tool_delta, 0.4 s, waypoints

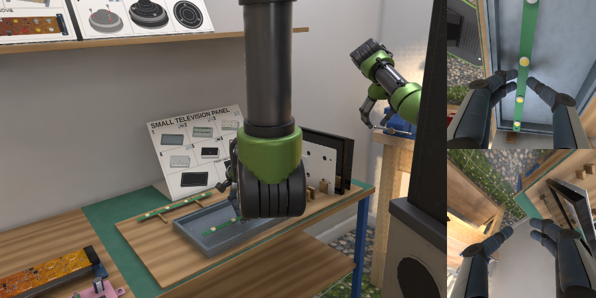R 481 303 1053, -1 97 24, -100 0 -3, 27, tips 0 -23 146, 12 22 147, -12 22 147. L 25 505 857, 3 100 -4, -58 5 81, 13, tips 0 16 145, 12 -14 146, -12 -14 146. Base. Camera 556, -2 33 94, 100 6 0

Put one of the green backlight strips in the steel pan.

R500500500500500500501t500500500i500500500m500500500 L500500520500501499487t500495498i500504499m500503499 B500500500
